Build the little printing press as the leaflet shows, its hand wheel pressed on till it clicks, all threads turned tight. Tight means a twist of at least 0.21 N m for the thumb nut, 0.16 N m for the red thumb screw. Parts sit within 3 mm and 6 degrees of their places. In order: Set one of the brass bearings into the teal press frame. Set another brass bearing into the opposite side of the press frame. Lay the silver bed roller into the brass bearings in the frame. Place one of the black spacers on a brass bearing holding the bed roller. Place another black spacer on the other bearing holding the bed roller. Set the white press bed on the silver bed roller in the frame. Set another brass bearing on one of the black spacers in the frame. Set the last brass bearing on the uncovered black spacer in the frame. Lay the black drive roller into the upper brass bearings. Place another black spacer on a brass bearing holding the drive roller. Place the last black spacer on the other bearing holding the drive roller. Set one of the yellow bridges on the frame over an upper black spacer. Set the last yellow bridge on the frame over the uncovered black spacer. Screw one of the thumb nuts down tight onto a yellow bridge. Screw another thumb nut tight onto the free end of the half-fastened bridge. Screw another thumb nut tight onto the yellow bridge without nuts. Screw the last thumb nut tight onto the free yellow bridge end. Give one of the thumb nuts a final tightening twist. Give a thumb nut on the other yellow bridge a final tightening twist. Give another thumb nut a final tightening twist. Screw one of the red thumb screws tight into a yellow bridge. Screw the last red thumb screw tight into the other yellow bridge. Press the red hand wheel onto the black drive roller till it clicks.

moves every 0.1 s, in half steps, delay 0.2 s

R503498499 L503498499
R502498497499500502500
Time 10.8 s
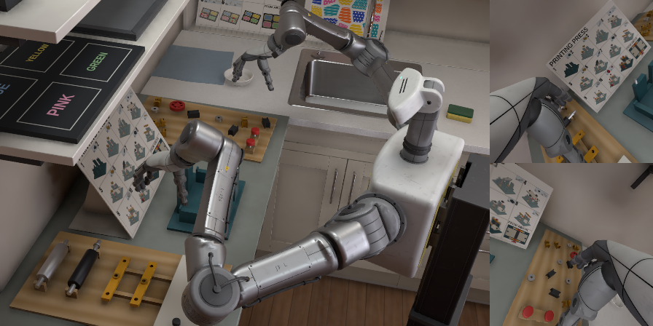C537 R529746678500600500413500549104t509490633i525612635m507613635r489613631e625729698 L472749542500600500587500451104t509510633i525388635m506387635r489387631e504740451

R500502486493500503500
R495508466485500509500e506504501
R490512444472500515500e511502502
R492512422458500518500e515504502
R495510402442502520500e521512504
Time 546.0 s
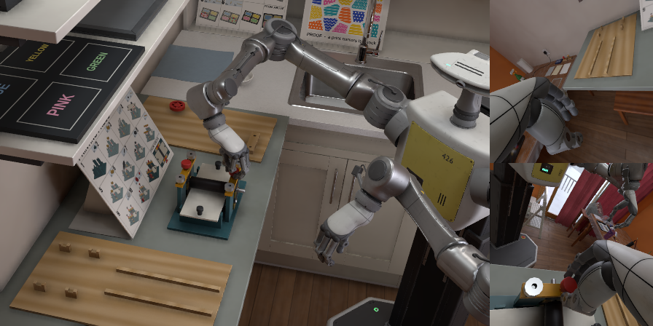C537 R515774598500600501568501427022t516532633i526570635m507569634r489543565e547708681 L575766512500600501585500553030t515472634i525426635m507427635r489426631e646730451

R504498500499596502500t501520494
R506498499496588502500t501519494r500501498
R506500499496586502500t501519494i499490497
R506498499499584502500t501519494m499493497r500502499
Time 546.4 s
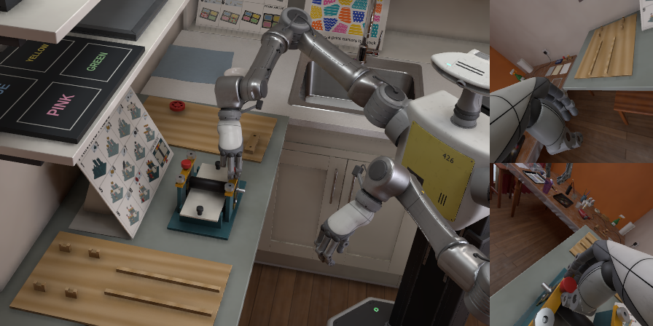C537 R515774598500600502494502400021t516532633i526570635m507569634r489545562e559706696 L575766512500600501585500553030t515472634i525426635m507427635r489426631e646730451

R505498496499584502500t501519495i498491498m499493498
R505500496499594502500t501518495
R505498496499606502500t501519494i498492498m500494498
R503500495501614503500t501517495e441492432
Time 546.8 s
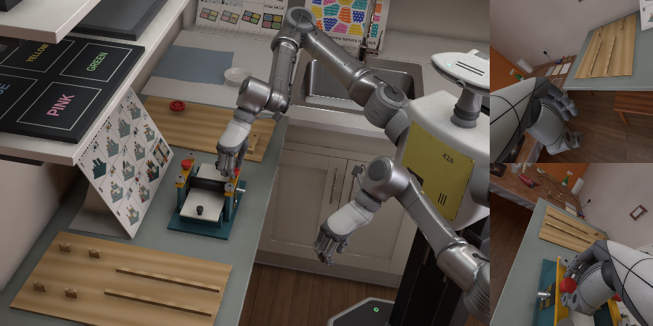C537 R516774598501600501437501423021t515532634i526570635m506568634r489547560e563707700 L575766512500600500585500553030t515472634i525426635m507427635r489426631e645730451

R503500495501618503500t501515495i499492498m500495498
R500498496502620501500t501515495i499493498
R500498496502616501500t500515496m500496499e434480380
R502498497503590502500t501517495
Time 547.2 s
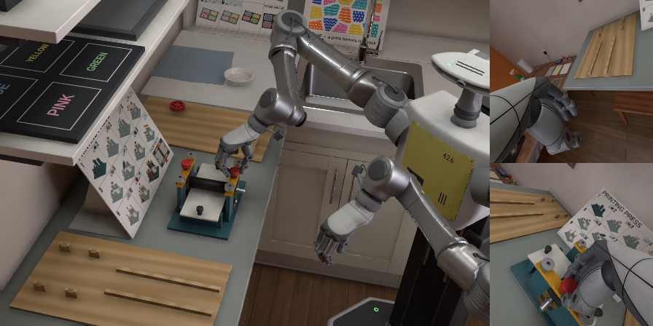C537 R516774598501600499400501494022t515531634i526570635m506568634r489547560e553706688 L575766512500600500585500553030t515472634i525426635m507427635r489426631e645730451

R502496497504554500500t501515496i499495499
R502498497504514500500t500505499i500498500m500498500
R501498498502484501500t500499500i500499500m500500499
R501498498500480500500i500500499
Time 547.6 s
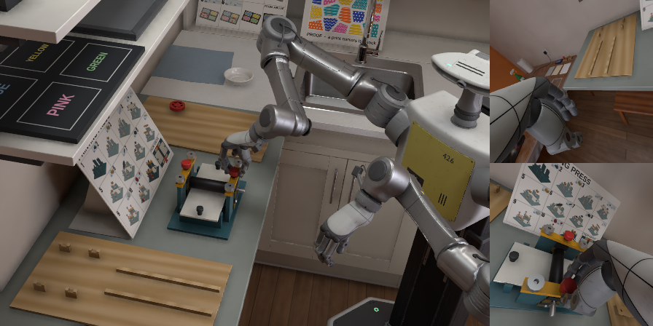C537 R516774598500600499417501556022t515531634i525570635m506568634r489547560e544703671 L575767512500600500585500553030t515472634i525426635m507427635r489426631e645730451

Rt500499500i500501500m500501500
Rm500501500
Rt500498500i500503500m500503500
Rt499496500i500503500m500504500
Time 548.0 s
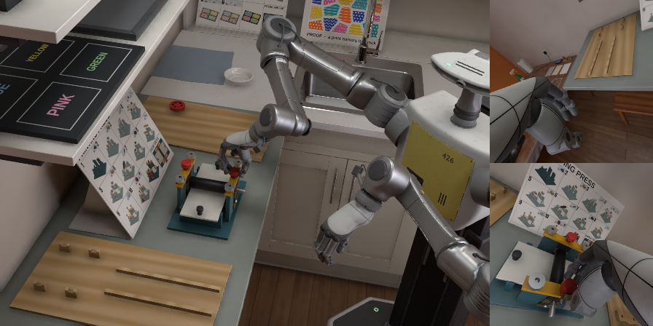C537 R516774598500600500412500548025t515528634i526570635m506569634r489547560e544704673 L575766512500600500585500553030t515472634i525426635m507427635r489426631e645730451

Rt500497500
R504498500500496500500i500502500m500502500r500499503
R503498499500460500500i500502500m501502501r500497506
R502498501500412500500r500497507
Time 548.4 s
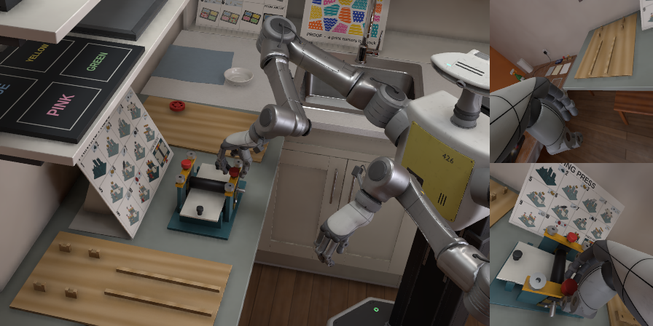C537 R516774598500600500412500548032t514525634i526574635m506574634r489547560e544704673 L575767512500600501585500553030t515472634i525426635m507427635r489426631e645730451

R504498505500386500500r500498507
R506496506497380501500m500501500
R505496503497382501500r500500503
R502498501497386501500
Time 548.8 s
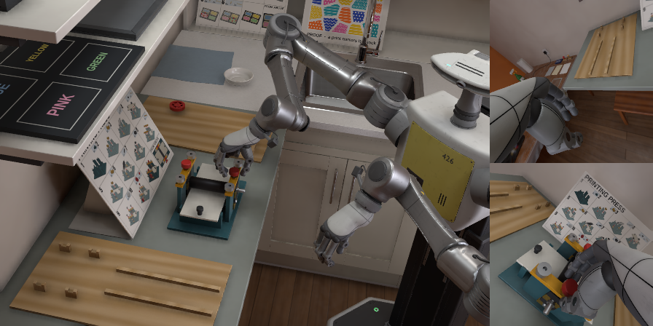C537 R516775598501600501400501497034t514525634i526576635m507575635r489543568e551707686 L575766512500600501585500553030t515472634i525426635m507427635r489426631e645730451

R500496500496396500500
R500496500496408500500
R499496502497416501500e500486493
R502496501497418501500
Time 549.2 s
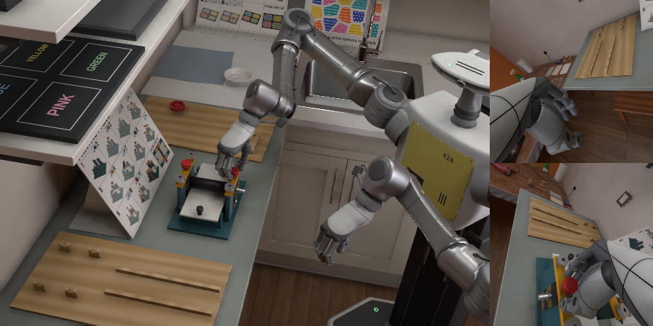C537 R516775598501600502435502424035t514525634i526576635m507576635r489543571e562708699 L575766512500600501585500553030t515472634i525426635m507427635r489426631e646730451

R501494498498416499500
R501496498499412497500
R502496497499400497500e444512443
R505496496498386499500
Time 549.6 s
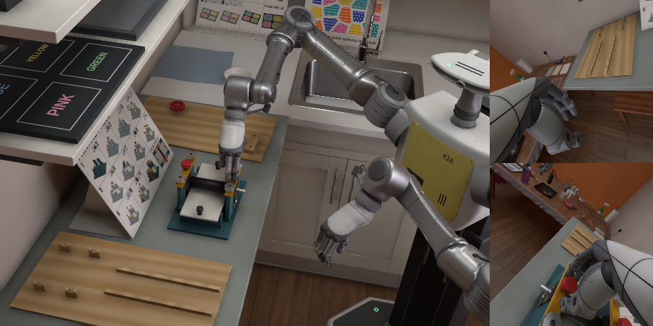C537 R515775599499600501491501400035t514525634i526576635m507576635r489543571e561706697 L575766512499600500585500553030t515472634i525426635m507427635r489426631e645730451

R505496496501380498500
R503496495501378498500t500501500i500499500m500499500e428518396
R503498495501378498500t501504500i500495500m500495500
R504496498503382499500e448514399
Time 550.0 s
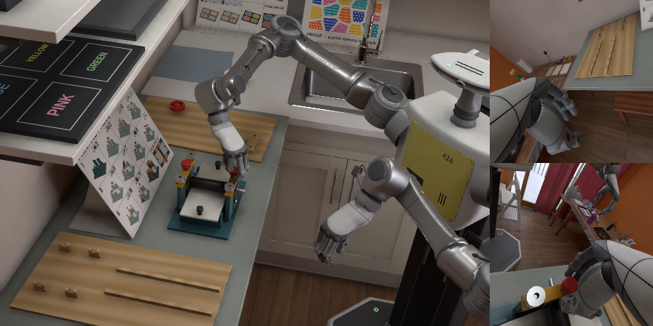C537 R515775599499600499557500418035t514525634i526576635m507576635r489543571e549709683 L575766512500600500585500553030t515472634i525426635m507427635r489426631e645730451

R506496499504410498500t501504500i500495500m500495500
R506496499504446498500t501503500i500501500m500499500
R504500500503486499500t500503501i500501500m500501500
R502500501502522501500t500506499i499496499m500497499r500500499
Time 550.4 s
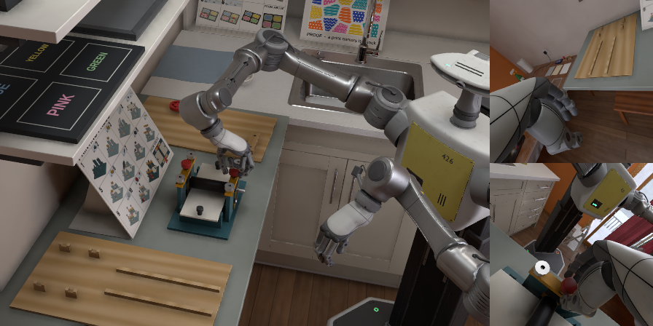C537 R515774598499600498599501489028t515529634i526572636m507572635r489543571e539711666 L575767512500600500585500553030t515472634i525426635m507427635r489426631e645730451

R503498502502564501500t501514496i499491498m500492497r500500497
R504498500502600501500t502519493i499488497m500490496e532486565
R503496502500618500500t501518494i499490497r500500497
R503496502497622501500t501519494i498489497m499491497r500500497
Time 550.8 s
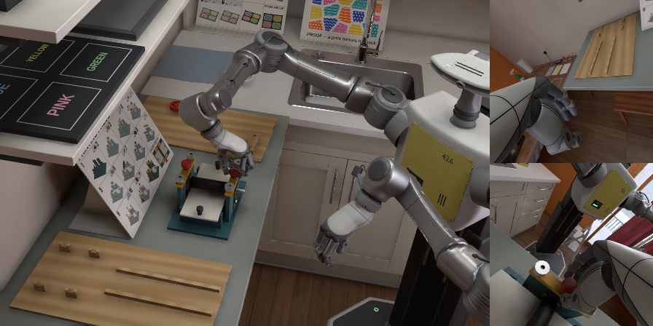C537 R515774598500600500598500481023t515531634i526571635m507570635r489543570e540712668 L575767512500600501585500553030t515472634i525426635m507427635r489426631e645730451

R503496502497622501500t501518494r500500497
R503498502497620501500t501518494r500500497e564482578
R504498500499608502500t501517495r500501497
R504498500499594502500t501517495r500501497
